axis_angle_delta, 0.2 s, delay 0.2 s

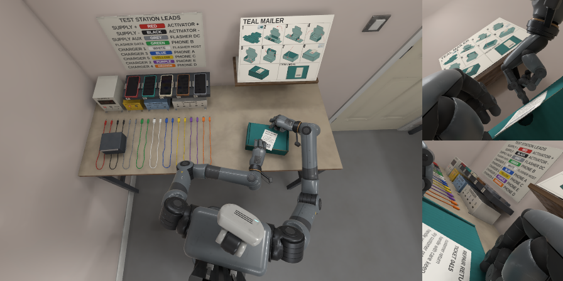R 672 -140 905, 18 45 -88, 30 83 48, 0, tips 23 44 81, 23 47 124, 6 44 75, -13 40 67. L 535 -95 904, 81 3 -59, -59 -1 -81, 32, tips 17 -21 123, 26 -70 124, 6 -70 124, -15 -70 121. Base. Camera 67 38 1940, 39 13 -91, 23 -97 -3

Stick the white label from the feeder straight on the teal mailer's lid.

right position: 0.1 0.0 -0.5; rotation: -0.87 0.47 -0.15 0.2; thumb: 0.0 0.0 -0.1; index: 0.0 -0.2 -0.1; middle: 0.0 0.0 0.0; ring: 0.0 0.0 0.1
left position: 0.1 0.2 -2.7; rotation: -0.20 0.80 -0.57 2.1; gripper: 2.9; thumb: 0.0 -0.2 0.0; middle: 0.0 0.0 0.0; ring: 0.0 0.0 0.0
